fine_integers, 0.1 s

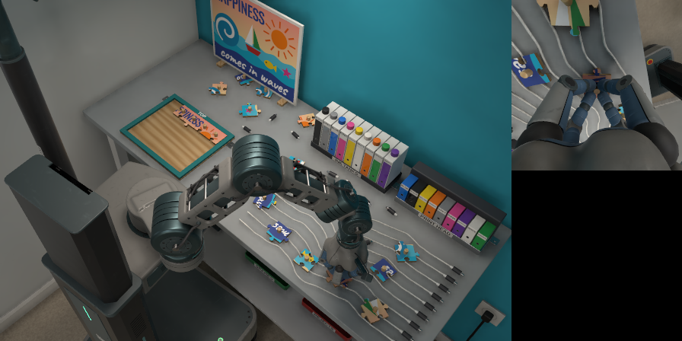R 248 -465 27, 0 0 -100, -25 97 0, 11, tips 0 -15 158, 15 0 158, 0 15 158, -15 0 157. Base. Camera -429 -682 1270, 51 37 -77, 60 -80 1
24788,-46541,2702,3919,-31147,51,1066,0,-1492,15773,1490,0,15765,0,1475,15759,-1550,0,15721,0,0,0

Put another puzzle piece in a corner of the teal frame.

24788,-46527,2674,3920,-31144,40,0,0,-1061,15748,1305,0,15743,0,1175,15759,-1197,0,15699,11,0,2
